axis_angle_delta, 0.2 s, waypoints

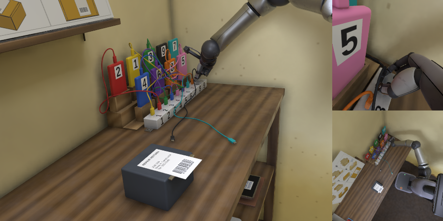R 535 -532 48, 49 -14 -86, -24 -97 2, 10, tips 13 24 104, 13 55 105, 6 37 55, -8 35 49. Base. Camera 333 708 419, 25 -89 -38, -97 -24 -8

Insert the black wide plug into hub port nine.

position: 0.0 0.0 0.0; gripper: 1.1; thumb: 0.0 -0.1 0.0; index: -0.1 0.1 0.0; middle: -0.1 0.1 0.4; ring: 0.0 -0.1 0.4
base: 0.0 0.0 0.0
